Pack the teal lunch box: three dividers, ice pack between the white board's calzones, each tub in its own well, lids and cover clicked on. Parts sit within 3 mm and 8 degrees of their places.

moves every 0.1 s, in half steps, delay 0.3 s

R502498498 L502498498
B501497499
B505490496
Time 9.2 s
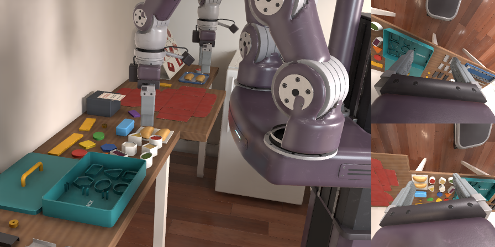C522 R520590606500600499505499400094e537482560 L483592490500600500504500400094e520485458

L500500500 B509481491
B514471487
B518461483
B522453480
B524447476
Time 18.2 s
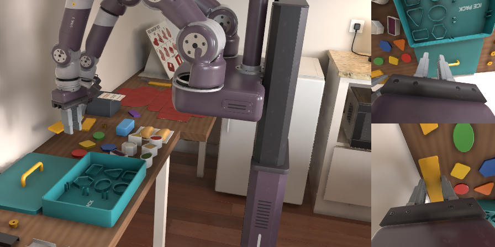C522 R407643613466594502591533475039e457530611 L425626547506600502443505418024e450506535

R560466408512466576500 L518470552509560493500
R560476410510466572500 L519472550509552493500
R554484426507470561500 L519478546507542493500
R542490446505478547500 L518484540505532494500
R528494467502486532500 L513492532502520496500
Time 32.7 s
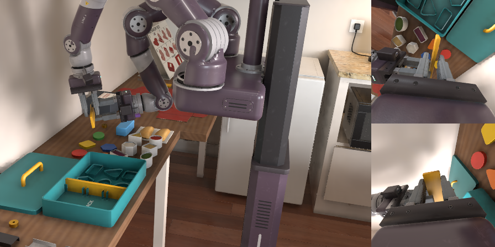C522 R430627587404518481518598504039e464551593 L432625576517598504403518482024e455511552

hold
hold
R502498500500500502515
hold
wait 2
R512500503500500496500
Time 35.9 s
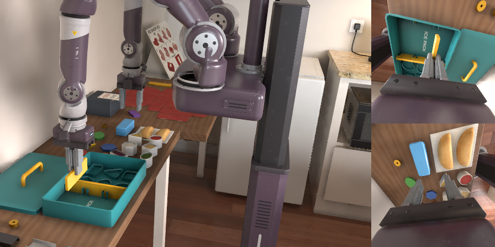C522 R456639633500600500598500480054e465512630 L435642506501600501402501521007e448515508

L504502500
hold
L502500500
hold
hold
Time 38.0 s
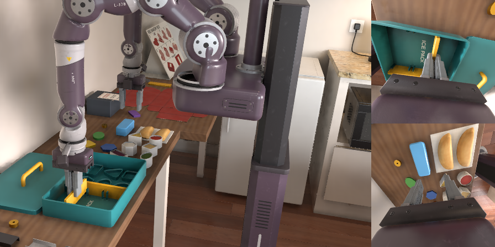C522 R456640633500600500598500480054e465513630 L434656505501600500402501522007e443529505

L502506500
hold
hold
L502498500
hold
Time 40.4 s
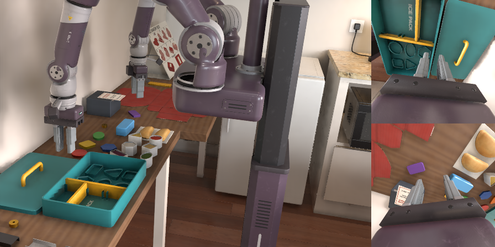C522 R458640679500600499536499407051e478517657 L422634529501600499402501522024e450513523

R504506589504548500500 L497502506
R504508559504528500500 L500502500
R503508530502512500500
R500504514
R500502504
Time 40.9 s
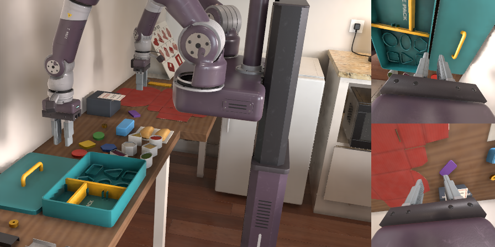C522 R459641706501600500479500402051e485528670 L420633535501600500402501522024e449513528

hold
hold
hold
R502498498
hold
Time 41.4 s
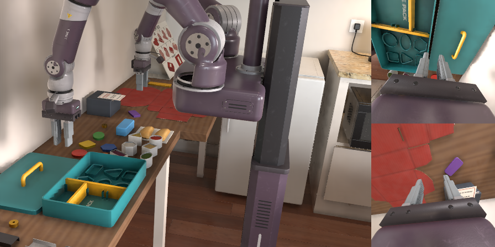C522 R459643709501600500476500403051e486533671 L420634535501600500402501522024e449513528

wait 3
R500498496
R501496494 L500500496
hold
hold
L502498498
hold
B499497500
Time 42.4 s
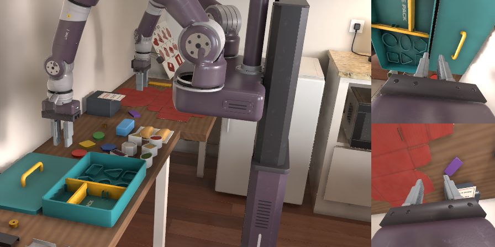C522 R459643709501600500476500403051e486532671 L419634534501600500402501522024e449513528

B496487500
B493474500
B491467500
L505494509498500502500 B491471500
B495483500
B499491500
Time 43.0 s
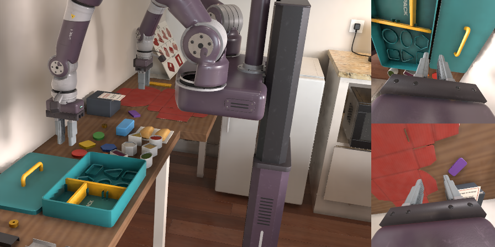C522 R462642714501600501477501403051e488532676 L423634540501600500402501522024e452513533

B500488500
R497494492502500500500 B500477500
B500466500
B500456500
B500448499
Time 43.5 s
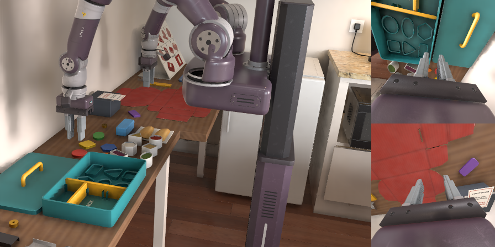C522 R465642722501600501477501403051e492532685 L426634548501600500402501521024e456514542

B500442499
B500437500
B500434500
B500432500
B499432500
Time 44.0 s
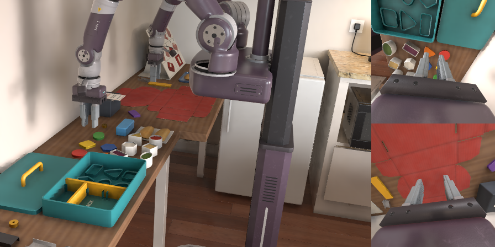C522 R472643749500600500476501403051e498532709 L432634575500600499402501522024e461513565

B499433500
B500436499
R500496496 B500441499
B500448500
B500457500
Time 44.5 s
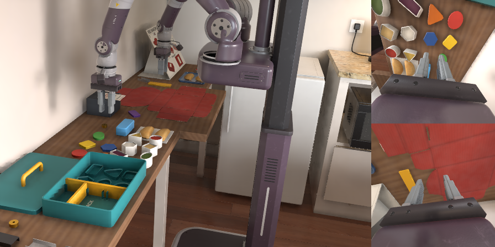C522 R479643784500600500476500403051e505532743 L439633610500600499402501522024e468513600

L503500494 B500466500
B500476500
B500486500
hold
hold
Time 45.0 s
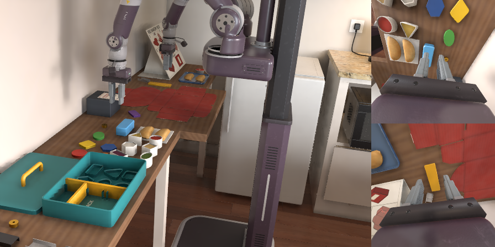C522 R484643807500600500476500403051e510532768 L444634633500600499402501522024e473513624

hold
hold
hold
hold
hold
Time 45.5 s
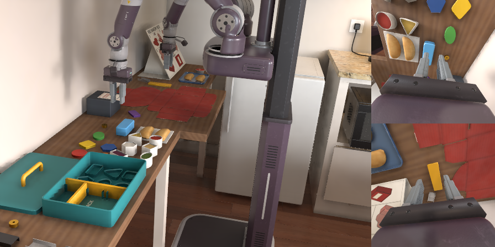C522 R484642808500600501476501403051e511532771 L444634634501600500402501522024e474513628

hold
R498508496500496500500
R496524496500492500500
R496540496500492500500
R498550498500494500500
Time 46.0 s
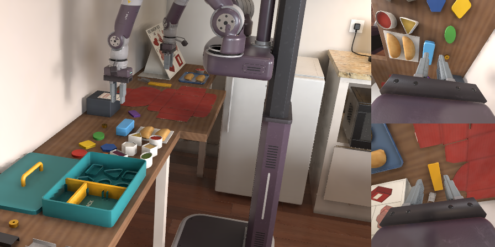C522 R484643809500600501476501403051e511532771 L444634635500600499402501522024e474513628

R500556498500496500500
R500556498
R502556498
R502552498
R502538498
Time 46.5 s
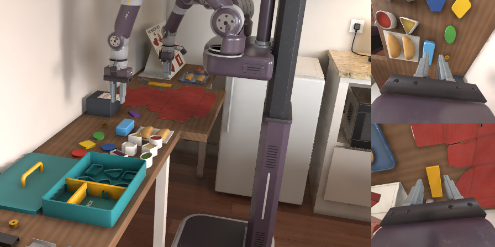C522 R483655809501600500482500402051e510543772 L444634635500600499402501522024e474513628

R500522498
R500510498
hold
R502500498
hold
